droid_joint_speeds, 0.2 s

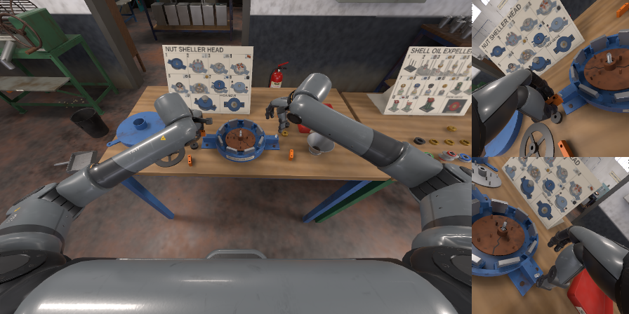R joints 41 58 -43 113 49 -67 37, 612 -159 114, 0 -1 -100, 94 35 0, 72, tips 17 2 123, 28 91 125, 6 91 125, -13 40 66. L joints 32 50 -41 122 28 -84 59, 567 147 100, 1 0 -100, -100 0 -1, 6, tips 17 -36 122, 25 -59 124, 6 -58 124, -13 -42 57. Torso joints 627. Base. Head 0 54. Camera 123 0 552, 58 0 -81, 0 -100 0

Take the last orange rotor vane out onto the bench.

[0.26, -0.41, -0.24, -0.16, 0.12, 0.08, -0.45, 0.24, 0.000, 0.000, 0.000, 0.000, 0.000, 0.000, 0.000, 0.000, 0.000, 0.000, 0.000, 0.000, -0.59, 0.56, 0.51, 0.32, 0.25, 0.32, -0.23, 1.00, 0.000, 0.000, 0.000, 0.000, 0.000, 0.000, 0.000, 0.000, 0.000, 0.000, 0.000, 0.000, 0.000, 0.000, 0.000, 0.00, 0.00, 0.00]
